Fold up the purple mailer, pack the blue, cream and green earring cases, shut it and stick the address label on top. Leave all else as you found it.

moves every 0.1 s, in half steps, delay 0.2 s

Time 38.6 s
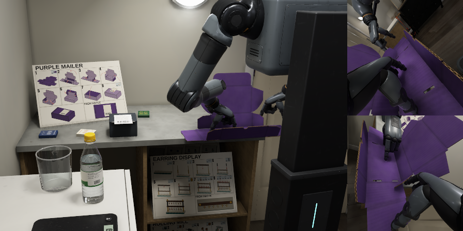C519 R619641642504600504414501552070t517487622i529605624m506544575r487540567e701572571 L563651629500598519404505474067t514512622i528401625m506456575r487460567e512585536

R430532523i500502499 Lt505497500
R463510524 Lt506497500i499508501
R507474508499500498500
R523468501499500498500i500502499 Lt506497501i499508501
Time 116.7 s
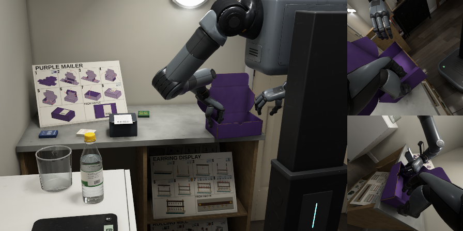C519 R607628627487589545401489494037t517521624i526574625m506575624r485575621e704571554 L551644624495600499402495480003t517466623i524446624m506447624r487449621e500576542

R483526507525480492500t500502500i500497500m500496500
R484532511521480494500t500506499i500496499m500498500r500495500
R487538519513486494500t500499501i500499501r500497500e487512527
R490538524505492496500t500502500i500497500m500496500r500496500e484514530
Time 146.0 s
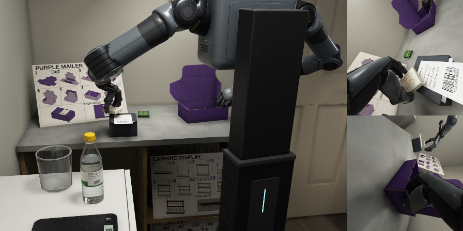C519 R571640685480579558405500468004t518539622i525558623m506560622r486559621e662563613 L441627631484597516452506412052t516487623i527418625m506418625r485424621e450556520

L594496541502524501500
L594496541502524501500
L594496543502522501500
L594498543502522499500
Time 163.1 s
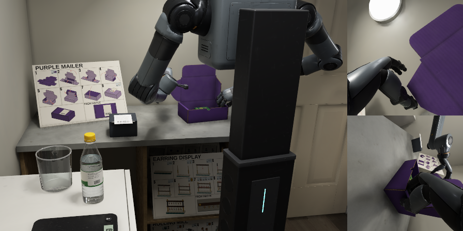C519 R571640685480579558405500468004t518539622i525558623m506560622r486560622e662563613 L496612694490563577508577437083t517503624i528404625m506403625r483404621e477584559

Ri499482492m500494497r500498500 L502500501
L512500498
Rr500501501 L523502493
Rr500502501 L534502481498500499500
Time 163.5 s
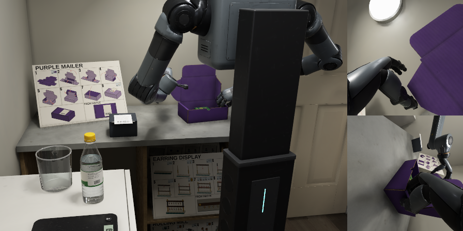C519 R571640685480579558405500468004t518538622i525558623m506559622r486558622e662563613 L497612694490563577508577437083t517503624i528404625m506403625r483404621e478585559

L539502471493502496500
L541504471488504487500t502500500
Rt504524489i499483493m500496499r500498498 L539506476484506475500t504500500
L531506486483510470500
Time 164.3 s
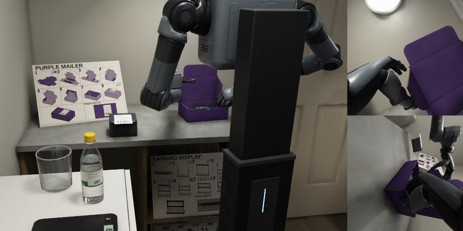C519 R571640685480579558405500468004t518538622i525558624m506559623r486558621e662563613 L510614687516575565519562424083t516503623i528404625m506403625r483404621e486589552

L509514503481512470500t500488501i500506501m500503500r500504500
L510514505481512470500t501479501i499511501m500506500
L512514507481510470500t502480500i499511501m500507500r500505500
L515512508481508470500t503474497i499514499m500509499r500504500
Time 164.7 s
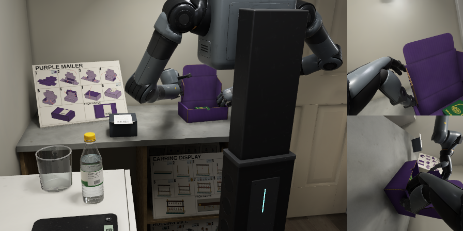C519 R571640685480579558405500468004t518538622i525558624m506559623r486558621e663563613 L513617687538577551523545414068t515493624i528410626m506407625r483407621e472582559

L519512507481506470500t503479496i499513498m500510499r501509500
L522510510482504468500t502480495i499514498m500512499r501511500
L524510511486502467500t500506501i500499500m500501501r500501500
L527506515486498469500t500506502m500503501r500502500
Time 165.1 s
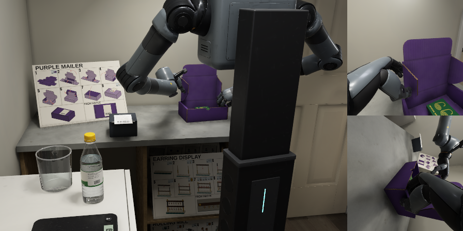C519 R571640685480579558405500468004t518538622i525558624m506559622r486557621e662563613 L518620688558572538527526408031t517469621i526425624m506419624r484416621e466575566

L528504517488496472500t500511502m500507500r501506500
L520504517492494480500t501505501m500512500r501512500
L512502513496494487500m500512500r501512500
Lt501502500m500512500r501513499
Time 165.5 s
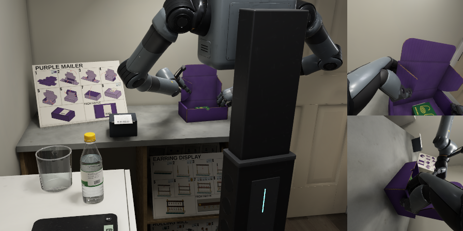C519 R571640685480579558405500468004t518538622i525558624m506559622r486557621e662563613 L524621691571562534534512407037t516477623i526421625m506426624r485423622e467575571

Lt501496499i500503499m500500499r500504499
Lt501492499i500505499m500498499
Lt501489498i500506499m500498499r500499500
Lt501491499m500501500
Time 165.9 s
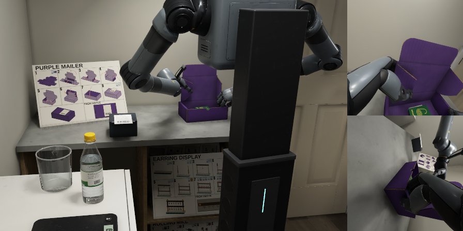C519 R571640685480579558405500468004t518538622i525558624m506559622r486557621e662563613 L524621692572560534535510407034t516478623i526423624m506431624r485432621e469576571

Lt501493499i500504500m500504499
Lt501494499i500504500m500506499r500502500
Rm500495497r500501501 Lt500493499i500505500m500506499
Lt500493499i500504500m500506499r500503500
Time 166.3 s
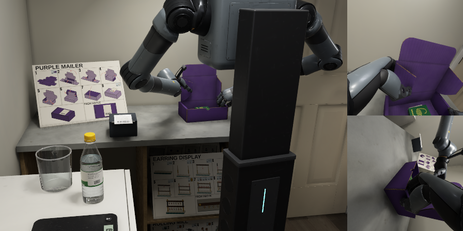C519 R571640685480579558405500468004t518538622i525558624m506559622r486557621e662563613 L524621692572560534535511407024t517471622i526429624m506432624r486432621e469576571

Lt500492498i500504499m500506498
Ri499483492m500496498r500497499 L500500500t501491498i500505499m500506498r500503500
L493500498t501491498i500505499m500506499r500503500
Ri499482492m500495498r500501500 L484498494t500494499i500503500m500504500r500502500
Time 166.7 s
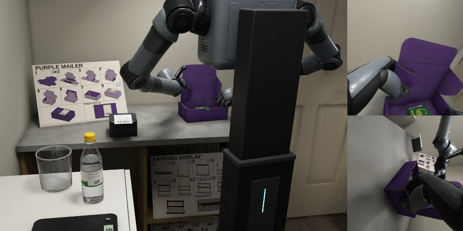C519 R571640685480579558405500468004t518539622i525558624m506559622r486558622e662563613 L524621692572560534535511407014t517465622i525434623m506436623r486435621e469576571

L471496488499500502500t500501500i500499500m500499500r500499500
L455492482500498506500m500499499r500499500
L436488475502498512500t500503500i500498500m500498499r500498500
Ri499483492m500496498r500495498 L429482471504496520500t500502500i500498500m500498500r500498500
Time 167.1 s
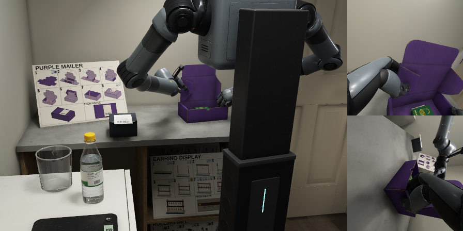C519 R571640685480579558405500468004t518539621i525558623m506560622r486559622e662563613 L518620690570562534536511407013t517465622i525435623m506436623r486436621e464574569

L448466480508496527500t500507501i500495501m500495501r499494500e467480468
Ri499482492m500495498r500499500 L474450489510496533500t500511501i501493501m500492501r499492500e475480480
L495430497508496535500t500511502m500493501e474474497
L505416503509494537500i500498501e470464511
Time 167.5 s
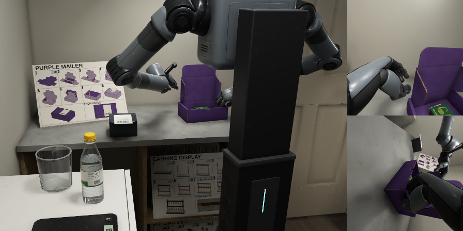C519 R571640685480579558405500468004t518538622i525558623m506559622r487557621e662562613 L506613685556572540535523409023t517470622i526430624m506432624r485430621e457569562

Rr500501501 L507408504511494536500t500505501
L506410505511494536500
L506424505512492534500
Rr500502500 L507436504516490533500
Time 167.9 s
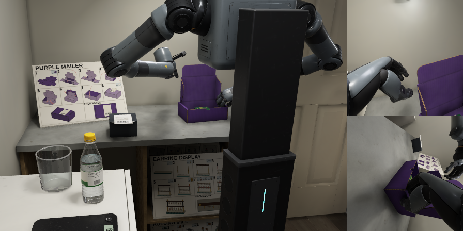C519 R571640685480579558405500468004t518539622i525558623m506560622r486559622e662563613 L506594686533581548530539413034t517478624i526428625m506428624r485427621e451562565

L512448505519488530500i500499500e510506518
Ri499483492m500496498r500498498 L516458506521486527500e517512522
Rr500495498 L519464509524486524500
Rr501493497 L522470512526484524500
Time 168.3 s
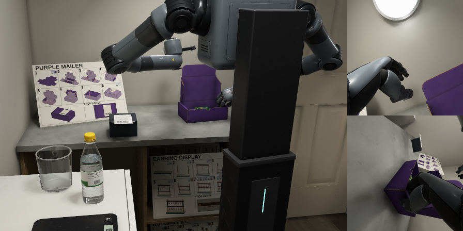C519 R571640685480579558405500468004t518539621i525558623m506560622r486560622e662563613 L508582688509579561527557423035t517479624i526427625m506428624r485427621e453562569

Ri499482492m500494497r500499500 L525476513526484524500
L527478515525484522500
L533484519527486521500e538514537
L539488526529488520500
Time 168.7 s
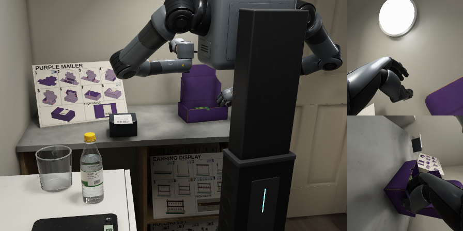C519 R571640685480579558405500468004t518539622i525558623m506559622r486558621e662563613 L512575691488565575523576439035t517479624i526427625m506428624r485427621e461568575

L548492536529490520500
L554496542527492519500
L551498539521494515500
L538500528516496510500
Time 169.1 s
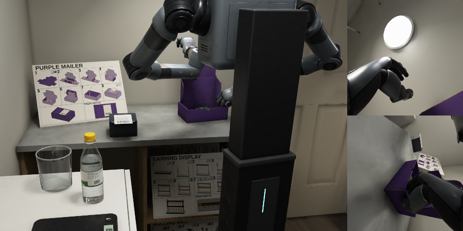C519 R571640685480579558405500468004t518539622i525558623m506559622r486558621e662563613 L522573698473544586515590459035t517479624i526427625m506428624r485427621e473570586

L519500515508498506500
hold
hold
hold
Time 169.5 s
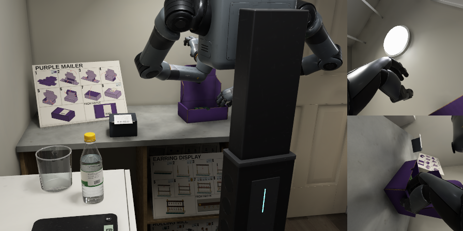C519 R571640685480579558405500468004t518539622i525558623m506559622r486558621e662563613 L527572702469536588511593466035t517479624i526427625m506428624r485427621e479570591

hold
hold
L500512500
L501524502502502499500
L501538502504502501500
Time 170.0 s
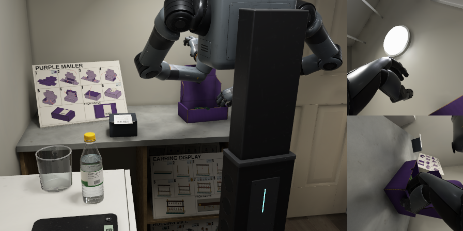C519 R571640685480579558405500468004t518539622i525558623m506559622r486558621e662563613 L527572702469536588511593466035t517479624i526427625m506428624r485427621e479570591

L501544502504502501500e507500504
L502538499
L502526499
L501520498
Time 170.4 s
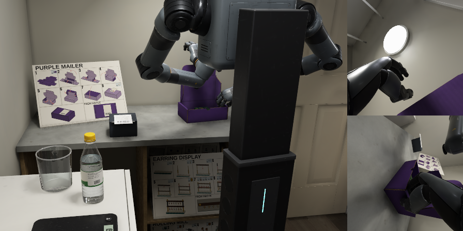C519 R571640685480579558405500468004t518539622i525558623m506559622r486558621e662563613 L527581702470534589510594468035t517479624i526427625m506428624r485427621e481571591

L501518496501500502500
L502516491503500503500t500508501
L504514486507500502500t500511501
L508514477512500505500t500514501
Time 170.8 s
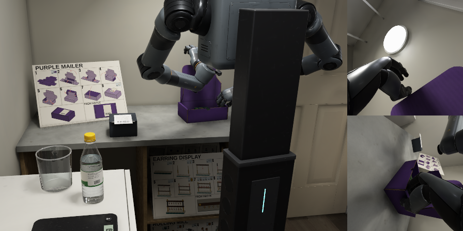C519 R571640685480579558405500468004t518539622i525558623m506559622r486558621e662563613 L528583701470532590510595469027t517470623i526427625m506428624r485427621e482571590

Rt504525489r500501501 L510518472516500506500t500517501
L508526479512500505500t500519502
L503534489506500505500t500521502
L499540498t500524502
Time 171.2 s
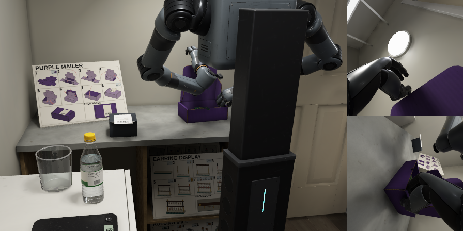C519 R571640685480579558405500468004t517539622i525559623m506559622r486559622e662563613 L530583696469523592507597478025t517468622i526427625m506428624r485427621e482572589

Rt504524488r500501500 L497544505t500529502
L497544509t500532502
L497526509502498501500t500526500
Rt504523489i499483493m500496499r500495498
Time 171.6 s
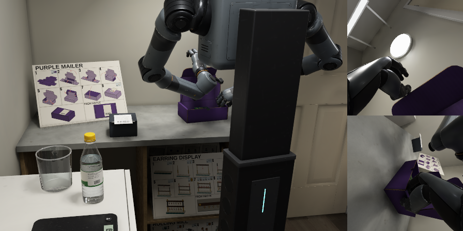C519 R571640685480579558405500468004t517539622i525559623m506560622r486560622e662563613 L530588694469522593506598479037t517480624i526427625m506428624r485427621e484574589

Lt500505499
Rt504524489i499482492m500495498r500498500 Lt500498500
Rm500494497r500501500 Lt500493500
Lt500491500
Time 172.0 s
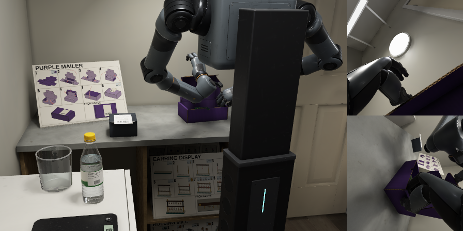C519 R571640685480579558405500468004t517539622i525559624m506560623r486558621e662563613 L530590695469521593506598480053t517497623i526427625m506428624r485427621e485574589

L499496502499500498500t500489500
Rr500498500 L499484502495500497500t501490500
L497470503491500497500t501491500
L497456503486500496500t500493499
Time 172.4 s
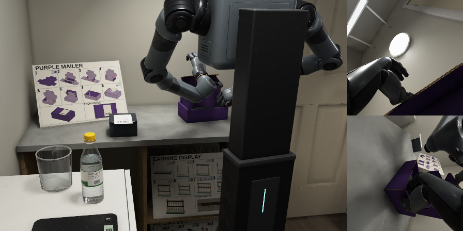C519 R571640685480579558405500468004t517539622i525559624m506560622r486559621e662563613 L530589695469522593507598479043t517486624i526427625m506428624r485427621e484574589

Rr500501501 L502464493486500496500t500495499
Rt505524488r500502501 L510494472491500498500t500499500
L513524461498500499500
L513538461502500499500e504512486
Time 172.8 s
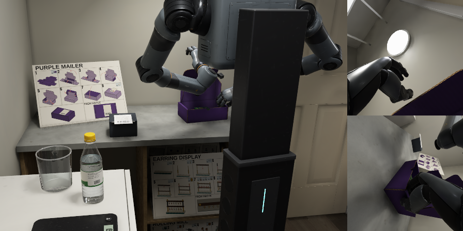C519 R571640685480579558405500468004t517539622i525559624m506560622r486559622e662563613 L530582694470532590509595470034t517478623i526427625m506428624r485427621e480574586

Rt504523489m500496498r500498498 L513544467502500501500
L511550474504500501500
Rr500497498 L506548484498500499500t500503501
Rt504524489m500494498r500498500 L501542498482500495500t500504501
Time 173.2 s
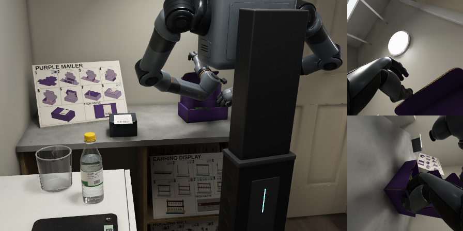C519 R571640685480579558405500468004t518539621i525559624m506560622r486559622e662563613 L533590686470531590509595470033t517477623i526427625m506428624r485427621e481577583

L498532507470500490500t500505501m500499501
L497522509465500488500t500506500m500499500
Rr500501500 L495516512465500488500t500507500i500499500m500499500r500499500
L495512512465500488500t500508500
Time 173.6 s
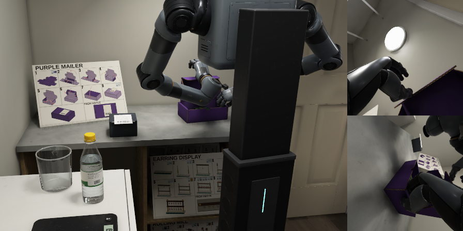C519 R571640685480579558405500468004t517539622i525559624m506560623r486558622e662563613 L533599684472546584514589457033t517477624i526427625m506427625r485427621e481579579

L497512511465498488500t500510501m500498500r500498500e499502498
Rm500494497r500499500 L495510512465498488500t500510501i500499500
Rt504523489m500496498r500494498 L496510514467500489500t500511501i500498500m500498500r500498500
Rt505524489m500495498r500497500 L496510514467500489500
